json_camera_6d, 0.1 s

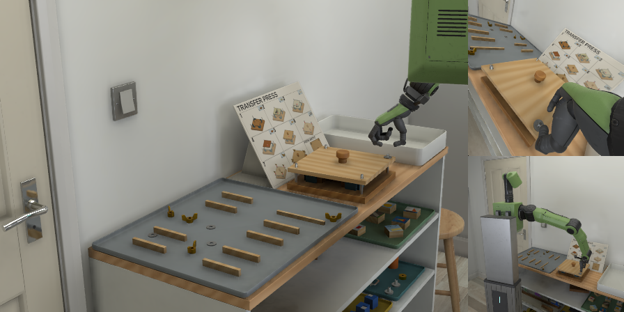R 471 -26 2158, 3 97 22, -98 -1 21, 18, tips 17 24 107, 17 69 108, 6 44 74, -10 40 66. Base. Camera 766, -2 -95 -31
{"arm": {"position": [0.471, -0.026, 2.158], "rotation": [-0.205, 0.225, -0.952, -0.978, -0.015, 0.207], "gripper": 0.018, "thumb": [0.017, 0.024, 0.107], "index": [0.017, 0.069, 0.108], "middle": [0.006, 0.044, 0.074], "ring": [-0.010, 0.040, 0.066]}, "base": [0.000, 0.000, 0.000]}

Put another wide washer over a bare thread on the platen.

{"arm": {"position": [0.471, -0.034, 2.156], "rotation": [-0.120, 0.209, -0.970, -0.992, 0.019, 0.127], "gripper": 0.018, "thumb": [0.017, 0.024, 0.107], "index": [0.017, 0.070, 0.108], "middle": [0.006, 0.044, 0.074], "ring": [-0.010, 0.040, 0.066]}, "base": [0.000, 0.000, 0.000]}
